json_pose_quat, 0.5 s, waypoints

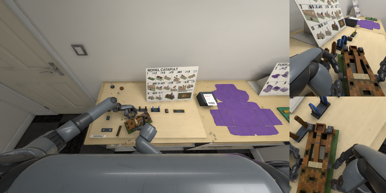R 315 47 65, 19 72 -67, 14 -70 -70, 14, tips 17 25 124, 25 68 125, 6 44 75, -13 40 67. L 426 88 41, -49 -44 -75, -70 72 4, 6, tips 16 -29 108, 25 -59 109, 6 -44 66, -13 -42 59. Base. Head 0 56. Camera 122 0 773, 56 0 -83, 0 -100 0
{"right": {"position": [0.315, 0.047, 0.065], "rotation": [0.389, -0.913, -0.029, -0.117], "gripper": 0.014, "thumb": [0.017, 0.025, 0.124], "index": [0.025, 0.068, 0.125], "middle": [0.006, 0.044, 0.075], "ring": [-0.013, 0.040, 0.067]}, "left": {"position": [0.426, 0.088, 0.041], "rotation": [0.333, 0.357, -0.865, 0.116], "gripper": 0.006, "thumb": [0.016, -0.029, 0.108], "index": [0.025, -0.059, 0.109], "middle": [0.006, -0.044, 0.066], "ring": [-0.013, -0.042, 0.059]}, "base": [0.000, 0.000, 0.000], "head": [-0.001, 0.976]}

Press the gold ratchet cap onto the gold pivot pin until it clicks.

{"right": {"position": [0.319, 0.050, 0.066], "ring": [-0.013, 0.040, 0.066]}, "left": {"position": [0.422, 0.086, 0.041], "gripper": 0.000, "thumb": [0.018, -0.032, 0.106], "index": [0.025, -0.057, 0.107]}}
